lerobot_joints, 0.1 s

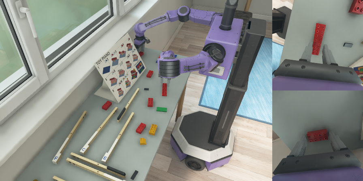R joints 94 11 57 47 -40 -83 64, 647 -137 762, 0 0 -100, 17 99 0, 71. L joints 118 58 45 140 -75 -77 28, 324 190 784, 0 0 -100, 95 31 0, 33. Torso joints 658. Base. Camera 12 1337 1763, 31 -68 -66, -91 -41 -1
{"right_j1.pos": 93.7, "right_j2.pos": 10.6, "right_j3.pos": 56.7, "right_j4.pos": 47.0, "right_j5.pos": -40.0, "right_j6.pos": -82.5, "right_j7.pos": 63.9, "right_grip.pos": 76, "left_j1.pos": 117.8, "left_j2.pos": 57.9, "left_j3.pos": 44.5, "left_j4.pos": 140.1, "left_j5.pos": -75.4, "left_j6.pos": -76.9, "left_j7.pos": 27.7, "left_grip.pos": 35, "t1.pos": 658.2, "forward.pos": 0.0, "left.pos": 0.0, "turn_left.pos": 0.0}

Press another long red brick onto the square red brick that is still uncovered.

{"right_j1.pos": 92.3, "right_j2.pos": 9.9, "right_j3.pos": 56.2, "right_j4.pos": 45.7, "right_j5.pos": -40.5, "right_j6.pos": -81.1, "right_j7.pos": 62.9, "right_grip.pos": 76, "left_j1.pos": 117.8, "left_j2.pos": 57.9, "left_j3.pos": 44.5, "left_j4.pos": 140.1, "left_j5.pos": -75.4, "left_j6.pos": -76.9, "left_j7.pos": 27.7, "left_grip.pos": 35, "t1.pos": 658.2, "forward.pos": 0.0, "left.pos": 0.0, "turn_left.pos": 0.0}
